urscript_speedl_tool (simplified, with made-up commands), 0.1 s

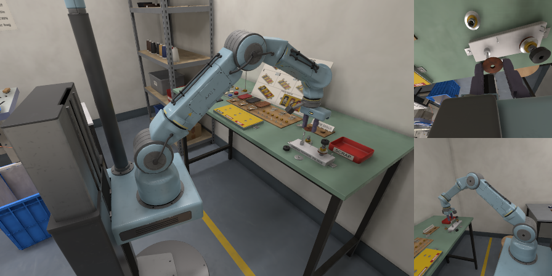R 386 432 793, 1 100 0, 51 0 -86, 32. Base. Camera 1386, -2 52 86, 100 3 0

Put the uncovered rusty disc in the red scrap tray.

speedl(in_tool([0.177, 0.146, 0.007, -0.07, 0.18, 0.30]), a=5)
rq_move(158)
set_base([0.000, 0.000, 0.00])
